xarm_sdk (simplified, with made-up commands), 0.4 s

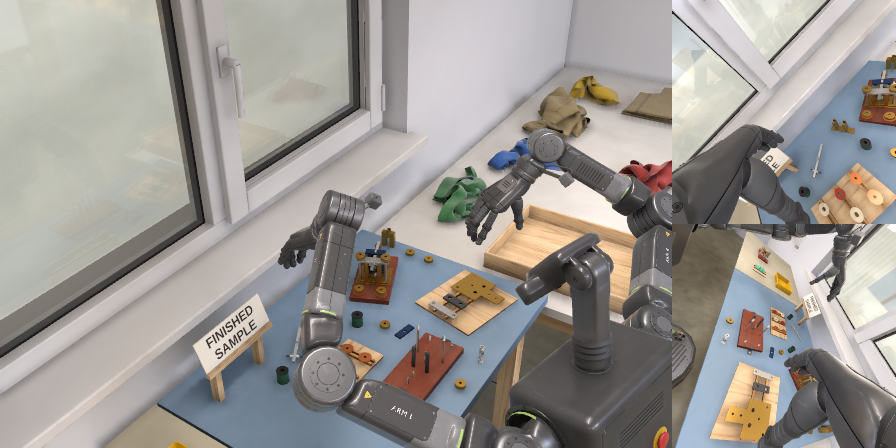R 464 -262 218, 7 -1 -100, 27 96 1, 96, tips 15 -12 123, 21 106 124, 4 106 125, -13 107 122, -28 104 102. L 593 180 268, 0 0 -100, -100 0 0, 96, tips 15 12 123, 21 -106 124, 4 -106 125, -13 -107 122, -28 -104 102. Base. Camera -361 931 1167, 64 -54 -54, -67 -75 -4
right.set_servo_cartesian([464.1, -261.9, 218.1, 179.5, 4.1, 164.4])
right.set_gripper_position(850)
right.move_thumb(15.0, -12.1, 123.1)
right.move_index(21.1, 105.7, 124.2)
right.move_middle(4.0, 106.3, 125.3)
right.move_ring(-12.5, 106.7, 121.6)
right.move_little(-28.1, 104.4, 102.2)
left.set_servo_cartesian([592.8, 179.6, 267.8, 179.9, 0.0, -90.0])
left.set_gripper_position(850)
left.move_thumb(15.1, 12.0, 123.1)
left.move_index(21.1, -105.6, 124.2)
left.move_middle(4.0, -106.2, 125.3)
left.move_ring(-12.5, -106.9, 121.5)
left.move_little(-28.1, -104.4, 102.2)
base.move(0.0, 0.0, 0.0)

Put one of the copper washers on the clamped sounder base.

right.set_servo_cartesian([450.0, -266.9, 221.6, 180.2, 0.3, 164.9])
right.move_thumb(14.9, -12.0, 123.1)
left.set_servo_cartesian([592.5, 179.9, 267.9, 179.9, 0.0, -90.0])
